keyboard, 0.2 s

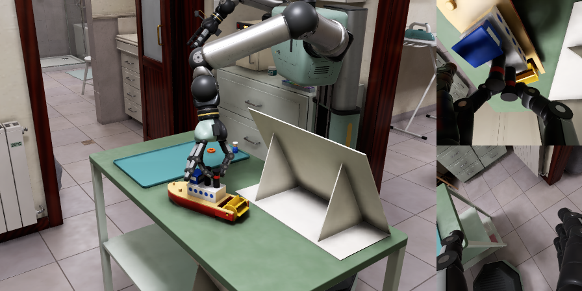R -108 351 2118, -64 73 -24, -14 20 97, 126, tips 0 -75 145, 23 74 147, 0 74 147, -23 74 147. L -4 534 1126, 13 93 -35, 94 0 35, 12, tips 0 16 144, 23 -78 145, 0 -13 145, -23 -89 140. Base. Camera 654, 0 37 93, 100 -1 0

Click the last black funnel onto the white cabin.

L> f4 x12
